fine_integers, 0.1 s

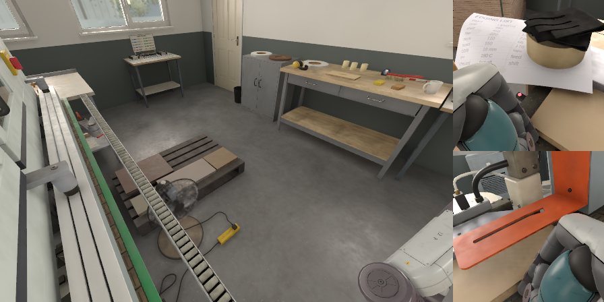R 983 -131 914, 56 37 -75, 52 -85 -3, 0, tips 29 54 100, 26 56 152, 9 54 93. L 1039 194 918, 20 -44 -87, -75 -64 15, 0, tips 30 -54 100, 26 -59 153, 9 -55 93. Base. Camera 854 -600 1518, -61 -51 -61, -64 77 -2
98279,-13062,91375,-26483,-7306,-9965,0,2912,5422,9988,2639,5627,15240,881,5439,9303,103861,19430,91776,25181,-11106,5383,0,2956,-5386,10004,2588,-5920,15349,888,-5463,9335,0,0,0

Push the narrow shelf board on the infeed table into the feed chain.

98894,-11988,91320,-26487,-7292,-10040,0,2912,5438,9976,2627,5912,15314,881,5439,9303,104906,23377,91730,25202,-11079,5413,0,2970,-5468,9971,2438,-6678,15547,888,-5462,9335,1,-7,-1
